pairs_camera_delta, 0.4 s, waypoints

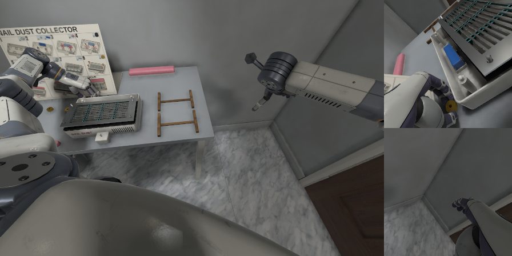R 298 -104 579, 1 51 86, 84 -47 27, 96, tips 15 -29 113, 21 122 114, 4 122 115, -12 123 111, -29 119 90. L -496 -139 720, -1 59 81, -99 10 -8, 16, tips 14 -31 124, 25 -63 125, 7 -62 125, -10 -40 59, -21 -40 53. Base. Head 23 54. Camera 521, 0 -58 -81

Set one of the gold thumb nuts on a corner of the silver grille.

R: position x=+0 y=+0 z=+0 thumb thumb_x=+0 thumb_y=+0 thumb_z=+0 index index_x=+0 index_y=+0 index_z=+0 middle middle_x=+0 middle_y=+0 middle_z=-1 ring ring_x=+0 ring_y=+1 ring_z=+0 little little_x=+0 little_y=+0 little_z=+0 | L: position x=+16 y=-34 z=-55 rotation rx=+0.1 ry=-0.6 rz=-0.8 grip=-15 thumb thumb_x=+3 thumb_y=-13 thumb_z=-4 index index_x=-2 index_y=+8 index_z=-3 middle middle_x=+0 middle_y=+5 middle_z=-2 ring ring_x=+0 ring_y=-1 ring_z=-2 little little_x=+0 little_y=-1 little_z=-2 | base forward=+0 left=+0 turn_left=+0.0
